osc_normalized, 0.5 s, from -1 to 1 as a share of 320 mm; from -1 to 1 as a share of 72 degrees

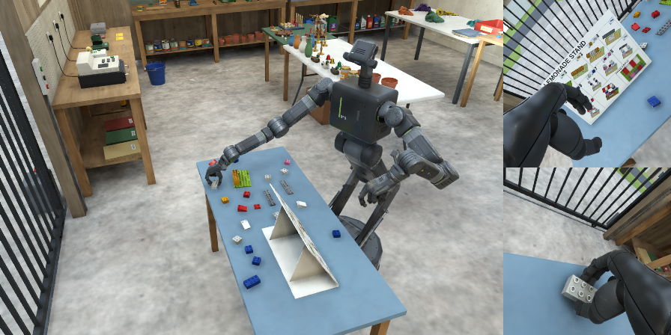R 638 -431 20, 0 0 -100, 68 -74 0, 29, tips 15 22 124, 24 66 126, 7 67 125, -10 40 66, -21 39 60. L 423 423 312, 0 0 -100, -82 57 0, 47, tips 15 -15 124, 24 -78 125, 7 -77 125, -10 -40 66, -21 -39 59. Base. Camera 1476 1058 1260, -49 -67 -56, -79 61 -3

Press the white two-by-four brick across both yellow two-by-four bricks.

[0.000, -0.001, 0.000, 0.000, 0.000, 0.000, 0.78, 0.012, 0.112, -0.041, -0.008, -0.061, -0.017, -0.004, -0.040, -0.020, 0.000, 0.000, -0.014, 0.001, 0.003, -0.014, 0.000, 0.000, 0.000, 0.000, 0.000, 0.000, 0.01, 0.000, 0.000, 0.000, 0.000, 0.000, 0.000, 0.000, 0.000, 0.000, 0.000, 0.000, 0.000, 0.000, 0.000, 0.000, 0.000, 0.000, 0.000]
